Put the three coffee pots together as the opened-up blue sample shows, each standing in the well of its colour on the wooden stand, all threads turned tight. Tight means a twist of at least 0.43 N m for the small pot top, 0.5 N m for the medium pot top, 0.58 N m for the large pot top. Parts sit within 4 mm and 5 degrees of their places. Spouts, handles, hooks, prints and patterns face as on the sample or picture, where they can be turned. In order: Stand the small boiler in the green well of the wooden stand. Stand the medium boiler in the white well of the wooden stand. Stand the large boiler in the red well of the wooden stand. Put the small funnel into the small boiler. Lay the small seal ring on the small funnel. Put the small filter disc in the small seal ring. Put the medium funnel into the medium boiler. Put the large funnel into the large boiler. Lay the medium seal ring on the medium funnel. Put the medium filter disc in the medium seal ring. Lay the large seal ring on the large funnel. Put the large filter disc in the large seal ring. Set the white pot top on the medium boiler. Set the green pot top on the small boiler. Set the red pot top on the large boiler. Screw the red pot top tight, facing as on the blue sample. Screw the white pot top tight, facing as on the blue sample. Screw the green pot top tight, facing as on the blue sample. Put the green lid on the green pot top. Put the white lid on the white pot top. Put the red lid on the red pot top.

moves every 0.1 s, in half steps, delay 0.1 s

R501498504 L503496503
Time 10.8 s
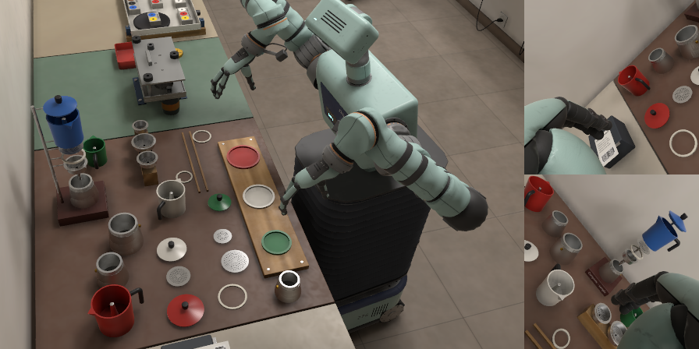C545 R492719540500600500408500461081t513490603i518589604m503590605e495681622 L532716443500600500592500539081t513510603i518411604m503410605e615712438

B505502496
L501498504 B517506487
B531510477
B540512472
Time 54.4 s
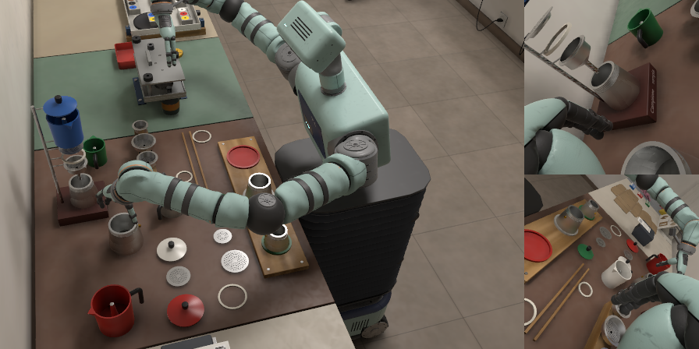C545 R442733603500600500520500402081t513490603i518589604m503590605e487725662 L423766475500600500583500444081t513511603i518412605m503410605e513729445

Lt500499500i500499499m500501500
Lt500502500i500496499m500498500
Li500495498
hold
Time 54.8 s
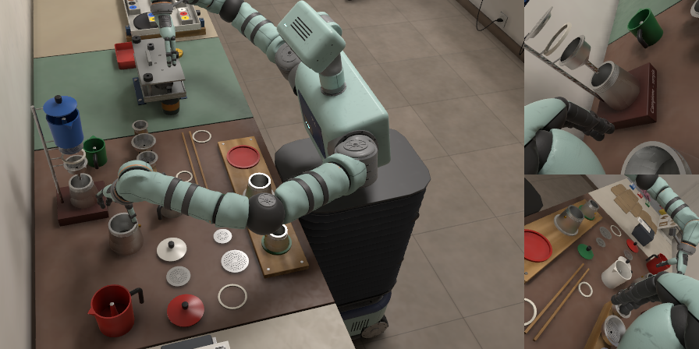C545 R442733603500600500520500402081t513490603i518589604m503590605e487725662 L423766475500600500583500444081t513509604i518415606m503412605e513729445

hold
hold
L506510498
L507524497
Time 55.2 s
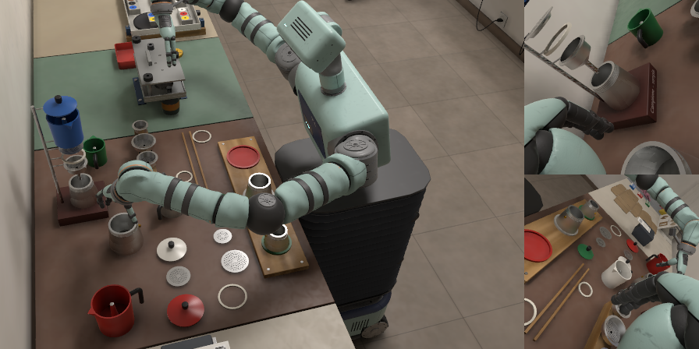C545 R442733603500600500520500402081t513490603i518589604m503590605e487725662 L423767475500600500583500444081t513511603i518414605m503410605e513729445

L506532498
L506536498
L504530500
L504520500
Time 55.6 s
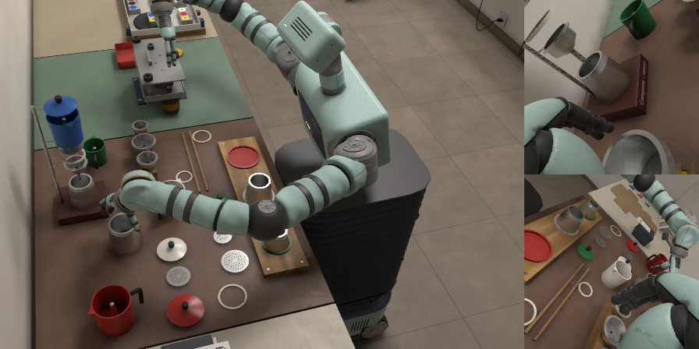C545 R442733603500600500520500402081t513490603i518589604m503590605e486725662 L424775475500600500583500444081t513511603i518414605m503410605e514732443

L504512500
L504506499
L502502499
hold
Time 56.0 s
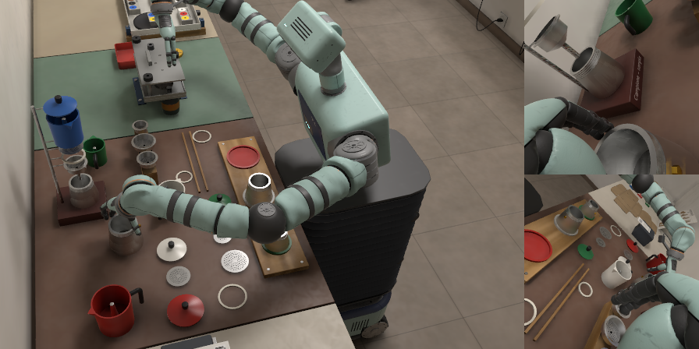C545 R443733603500600500520500402081t513490603i518589604m503590605e487725662 L424778475500600500583500444081t513511603i518414605m503410605e514734443

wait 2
Lt500493502i500503500m500505500
Li500503500
Li500502500m500505500
Lt500496500i500495498m500505500
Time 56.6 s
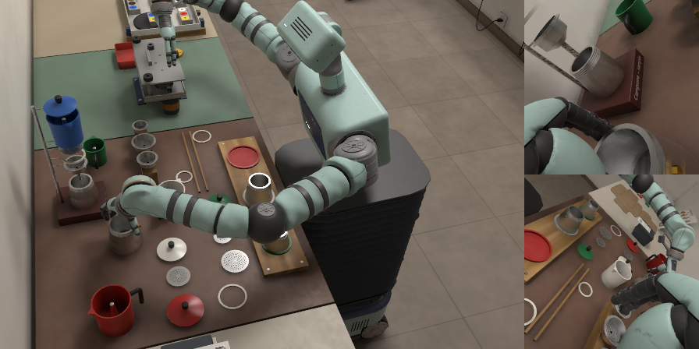C545 R443733603500600500520500402081t513490603i518589604m503590605e487725662 L424778475500600500583500444078t513507604i518418606m503414605e514734443

Lt500501500m500505500
Lm500505500
Lm500505500
Lm500505500
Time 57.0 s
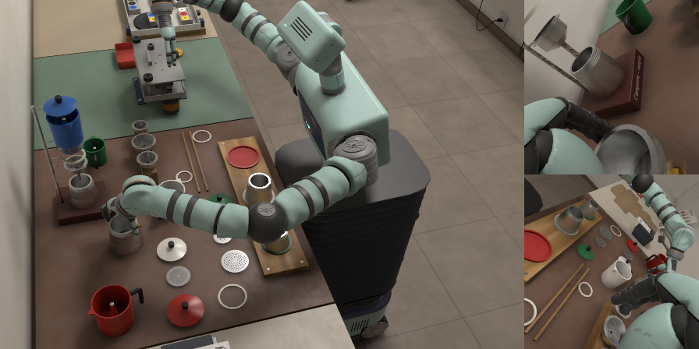C545 R443733603500600500520500402081t513490603i518589604m503590605e487725662 L424778475500600500583500444074t513506605i518417606m503420605e514734443

Lm500505500
Lm500501500
Lt500489502i500503501m500503500
Lt500478503i500510502m500506500
Lt500471501i500515502m500509499
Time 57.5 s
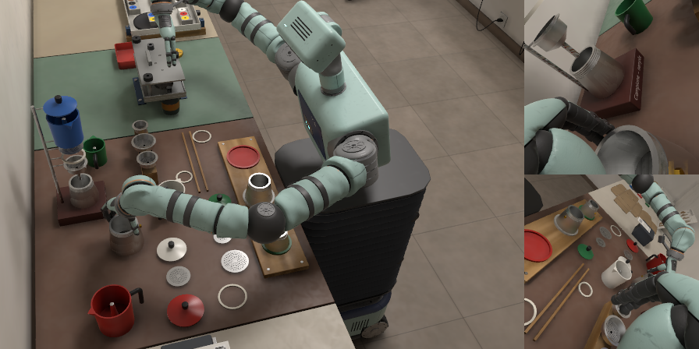C545 R442733603500600500520500402081t513490603i518589604m503590605e487725662 L424778475500600500583500444072t513505605i517417606m503424605e514734443

Lm500511499
Li499513501m501513498
hold
L504494499i499512501
L504486499m500512499
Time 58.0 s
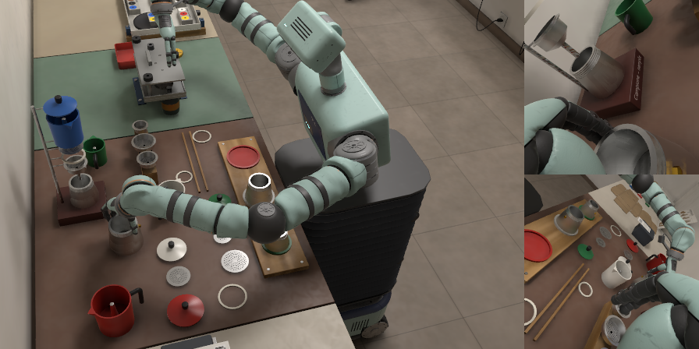C545 R442733603500600500520500402081t513490603i518589604m503590605e486725662 L424778475500600500583500444065t513500606i518422607m503423605e514734443

L504472500500504500500
L504456500500512500500
L504436500500516500500
L503418501500520500500
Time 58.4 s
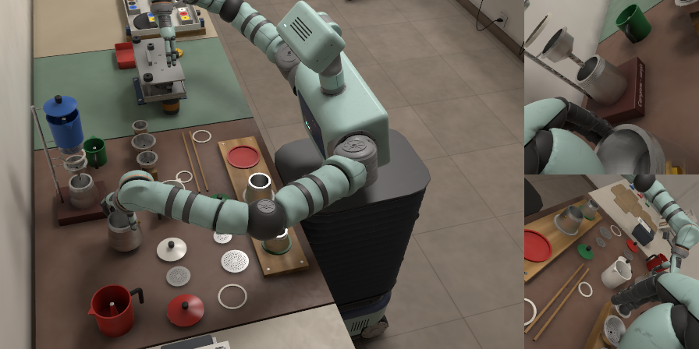C545 R442733603500600500520500402081t513490603i518589604m503590605e487725662 L424771475500600500580500439065t513500606i518422607m503423605e513732444

L514414514500522500500
L535420536500520500500
L556440556500520500500
L570468570500522500500
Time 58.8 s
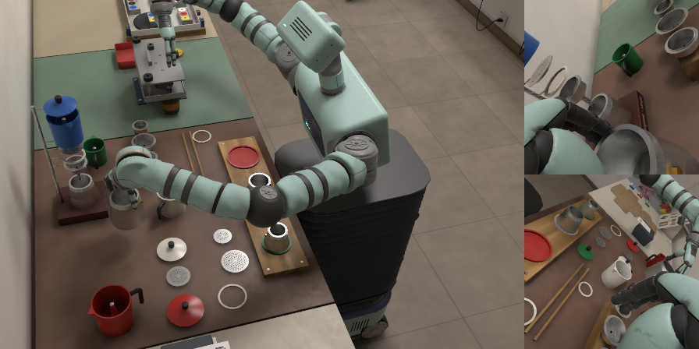C545 R442733603500600500520500402081t513490603i518589604m503590605e487725662 L429754480500600499569500428065t513500606i517422607m503423605e513724446

L575490578502522499500
L576498580502520499500
L576500580502520499500
L576500582502522499500
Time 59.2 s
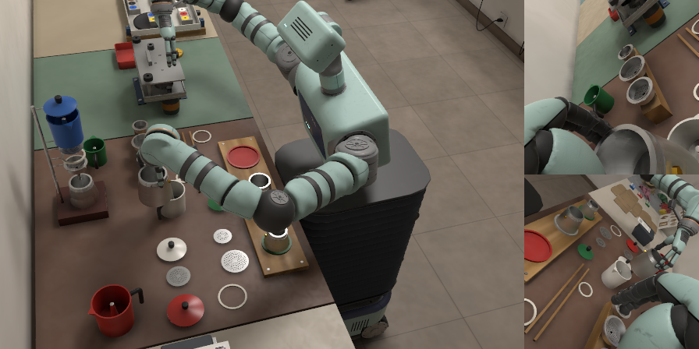C545 R442733603500600500520500402081t513490603i518589604m503590605e487725662 L445752497500600499557500418065t513500606i517422607m503423605e518722441

L579498583502522499500
L578498581500522500500
L576500582499522498500
L576500582501522497500
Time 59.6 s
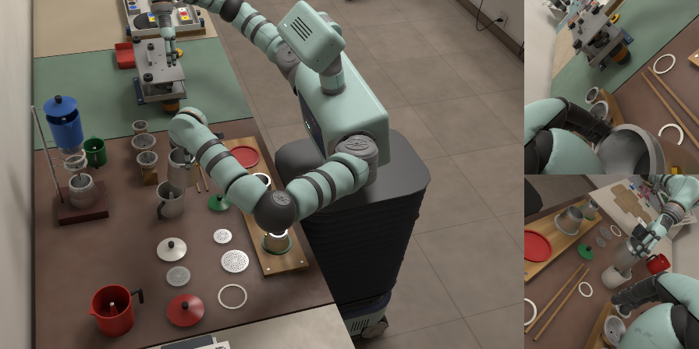C545 R443733603500600500520500402081t513490603i518589604m503590605e486725662 L461753515499600499542499409065t513500606i517422607m503423605e518722440

L576498582502520499500
L576498582502520499500e478494526
L578500580502522499500e474494532
L578498581502522499500
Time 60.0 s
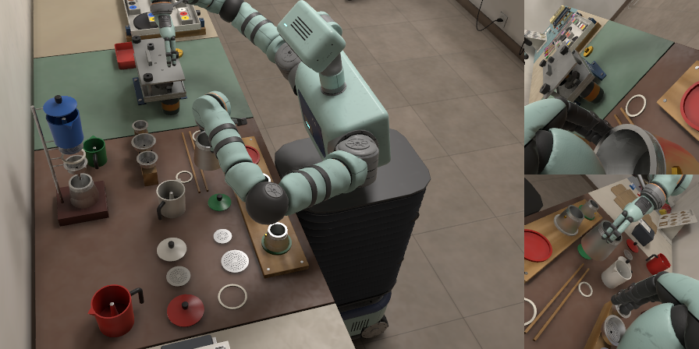C545 R442733603500600500520500402081t513490603i518589604m503590605e486725662 L478753533499600499527499404065t513500606i517422607m503423605e514720445

L576502582501522497500
L576506580502522499500
L567522569502520499500
L552544551502520499500
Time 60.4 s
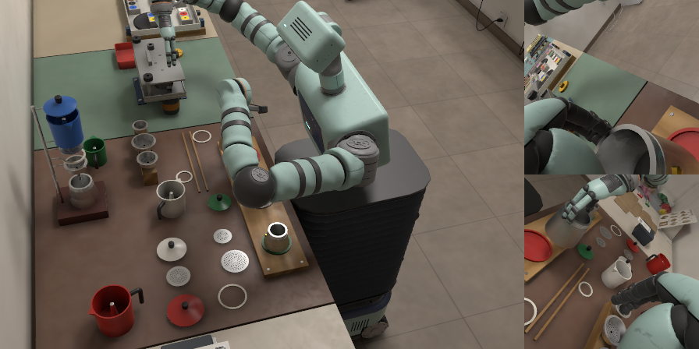C545 R442733603500600500520500402081t513490603i518589604m503590605e486725661 L494755551499600499511499401065t513500606i517422607m503423605e507719455

L533556530502522499500
L515552511502522499500
L505536502502516499500
L504514499
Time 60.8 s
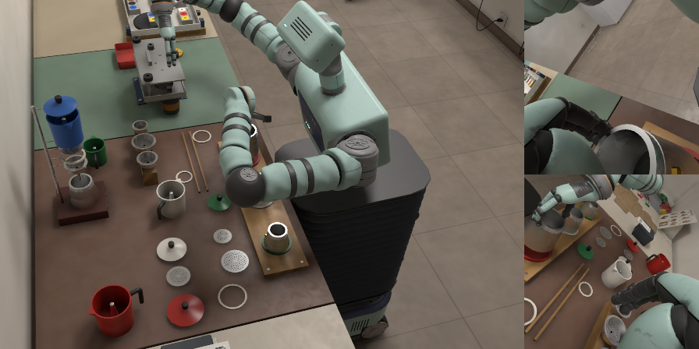C545 R442733603500600500520500402081t513490603i518589604m503590605e486725661 L499767557500600500495500400065t513500606i517422607m503423605e502726461

hold
hold
Lt499477500m502512499
hold
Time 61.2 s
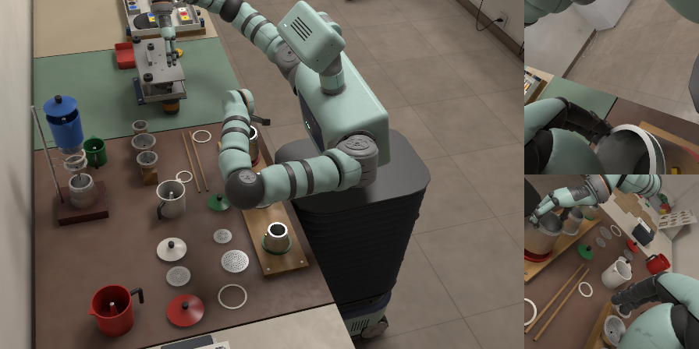C545 R443733603500600500520500402081t513490603i518589604m503590605e486725661 L499768557500600500493500400065t513500606i517422607m503423605e502728461

hold
L499496498
hold
hold
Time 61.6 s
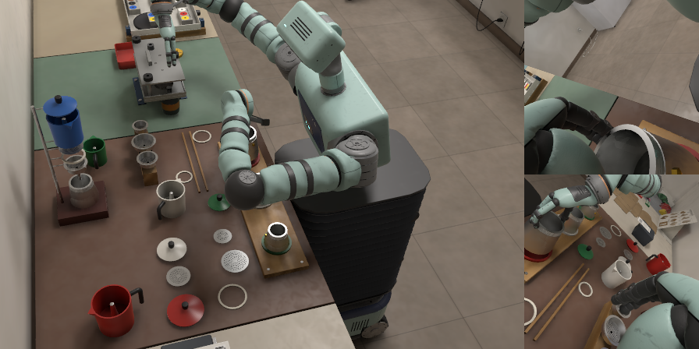C545 R442733603500600500520500402081t513490603i518589604m503590605e486725661 L499768556500600500494500400065t512500606i518422607m504423605e502728461

hold
L502506499499500503500
L502516499
L502516499t501477501
